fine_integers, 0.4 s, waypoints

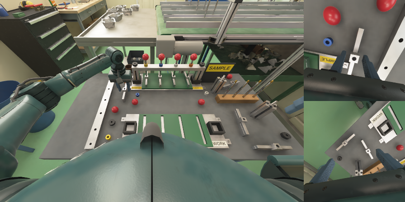R 242 -461 230, 0 0 -100, 48 88 1, 110. L 541 166 44, 1 1 -100, -1 100 1, 44. Base. Head 0 52. Camera 105 0 477, 62 0 -78, 0 -100 0
24162,-46060,22986,7806,30411,80,11000,54118,16609,4380,-132,31350,88,4368,0,0,0,4,8995

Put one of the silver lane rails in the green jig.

24152,-46059,22991,7707,30430,27,11000,54116,16610,3180,-335,31307,-13,4368,-2,-2,0,5,8992
